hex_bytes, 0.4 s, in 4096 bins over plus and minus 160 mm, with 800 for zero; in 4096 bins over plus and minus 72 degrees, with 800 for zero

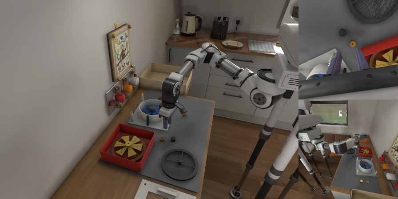R 90 671 753, -1 100 1, -50 0 -86, 34. Base. Camera 798, 0 57 82, 100 0 0

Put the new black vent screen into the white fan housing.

BACBAF8617FC806476B05800800800
